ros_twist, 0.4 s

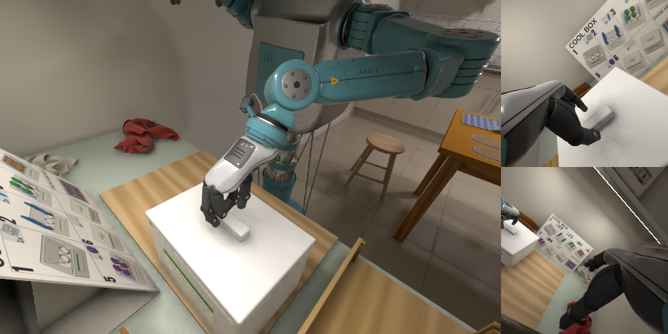R 405 -38 495, 0 0 -100, 100 0 0, 96, tips 15 -12 123, 21 106 124, 4 106 125. L 595 341 206, -2 0 -100, -100 -8 2, 29, tips 15 -16 125, 15 -74 125, 7 -44 66. Camera 764 555 501, -57 -58 -59, -75 66 8

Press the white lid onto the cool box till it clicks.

right_twist: {linear: {x: 0.000, y: 0.000, z: 0.000}, angular: {x: 0.00, y: 0.00, z: 0.00}}
right_gripper: {position: 0.096}
right_thumb: {thumb_x: 0.000, thumb_y: 0.000, thumb_z: 0.000}
right_index: {index_x: 0.000, index_y: 0.000, index_z: 0.000}
right_middle: {middle_x: 0.000, middle_y: 0.000, middle_z: 0.000}
left_twist: {linear: {x: -0.105, y: -0.007, z: 0.141}, angular: {x: -0.01, y: 0.00, z: 0.00}}
left_gripper: {position: 0.037}
left_thumb: {thumb_x: 0.000, thumb_y: -0.004, thumb_z: 0.001}
left_index: {index_x: -0.001, index_y: -0.005, index_z: 0.000}
left_middle: {middle_x: -0.002, middle_y: 0.001, middle_z: 0.012}
